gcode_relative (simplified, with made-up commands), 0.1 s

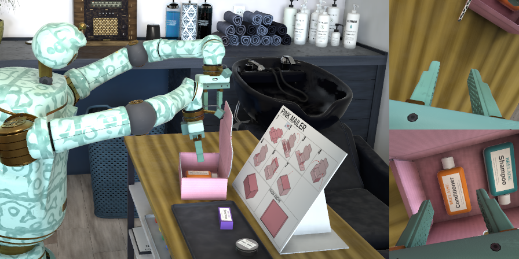R 572 110 90, 18 0 -98, 5 -100 1, 58. L 612 289 189, 4 -13 -99, -95 -33 1, 38. Base. Camera 525 -1578 741, 1 95 -32, 100 0 4

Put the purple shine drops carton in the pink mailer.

T1 G91 G1 X1.0 Y-26.4 Z2.1 A0.0 B-0.1 C1.0 S57.9
